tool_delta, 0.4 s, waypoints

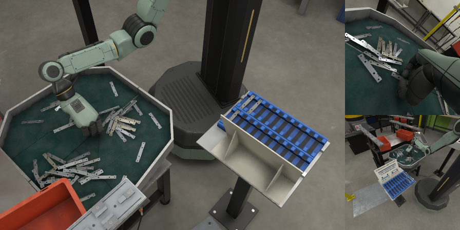R -301 1013 657, 2 100 -3, 70 -3 -71, 0, tips 23 42 127, 25 69 128, 8 52 85, -13 48 75. Base. Camera 1010, -1 81 58, 100 1 0

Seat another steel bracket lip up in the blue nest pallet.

R500501471500500500501t500504499i500495500m500500493r500501496 B500500499
